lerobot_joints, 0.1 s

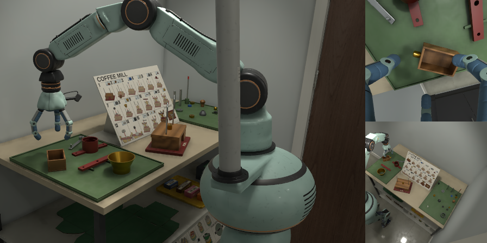R joints -21 46 71 -3 56 -108, 564 222 117, -1 0 -100, -65 76 0, 88, tips 0 -52 147, 45 26 146, -45 26 147. Torso joints 287. Base. Camera -417 937 563, 52 -80 -32, -83 -56 6
{"j1.pos": -21.1, "j2.pos": 46.1, "j3.pos": 71.3, "j4.pos": -3.1, "j5.pos": 56.4, "j6.pos": -108.2, "grip.pos": 62, "thumb_x.pos": 0.0, "thumb_y.pos": -52.2, "thumb_z.pos": 146.8, "index_x.pos": 45.2, "index_y.pos": 26.3, "index_z.pos": 146.4, "middle_x.pos": -44.9, "middle_y.pos": 26.2, "middle_z.pos": 146.7, "t1.pos": 287.3, "forward.pos": 0.0, "left.pos": 0.0, "turn_left.pos": 0.0}

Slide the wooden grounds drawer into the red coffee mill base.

{"j1.pos": -20.7, "j2.pos": 46.4, "j3.pos": 71.2, "j4.pos": -3.0, "j5.pos": 55.7, "j6.pos": -117.2, "grip.pos": 62, "thumb_x.pos": 0.0, "thumb_y.pos": -51.6, "thumb_z.pos": 146.7, "index_x.pos": 45.4, "index_y.pos": 26.2, "index_z.pos": 146.4, "middle_x.pos": -45.5, "middle_y.pos": 26.1, "middle_z.pos": 146.8, "t1.pos": 287.3, "forward.pos": -0.2, "left.pos": -0.1, "turn_left.pos": 0.0}
